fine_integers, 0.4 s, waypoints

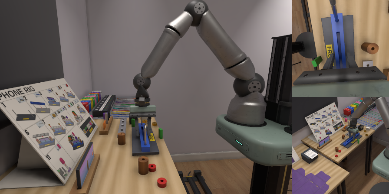R 501 -4 834, 0 17 -98, 100 0 0, 40. Base. Camera 548 654 1129, -9 -98 -20, -100 9 -1
50098,-360,83381,-21298,-21286,-1862,3957,0,0,0

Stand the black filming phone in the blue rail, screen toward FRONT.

51941,1723,87008,-21467,-21436,-1518,3357,2,9,0
